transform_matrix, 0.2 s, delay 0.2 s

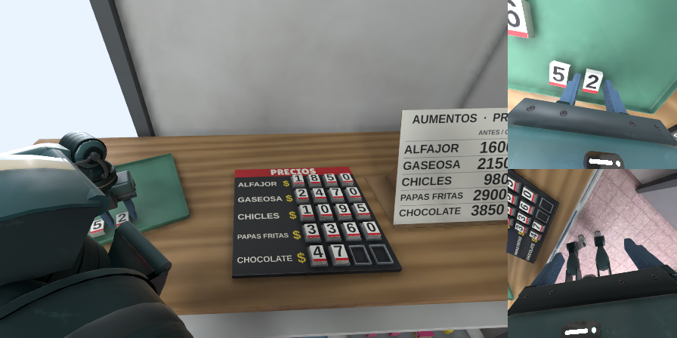R 396 -129 273, 0 0 -100, 0 -100 0, 110. L 181 554 24, 1 1 -100, 90 -43 1, 42. Base. Head 40 40. Camera 94 55 508, 59 49 -64, 64 -77 0
right matrix: 1.000 -0.001 0.000 0.396 -0.001 -1.000 0.001 -0.129 0.000 -0.001 -1.000 0.273; gripper: 0.110
left matrix: 0.430 0.903 0.015 0.181 0.903 -0.430 0.007 0.554 0.013 0.010 -1.000 0.024; gripper: 0.042
base: 0.000 0.000 0.000
head: 0.699 0.700

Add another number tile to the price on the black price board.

right matrix: 1.000 -0.002 0.000 0.396 -0.002 -1.000 0.001 -0.129 0.000 -0.001 -1.000 0.273
left matrix: 0.431 0.902 0.015 0.181 0.902 -0.431 0.008 0.554 0.013 0.010 -1.000 0.023; gripper: 0.002
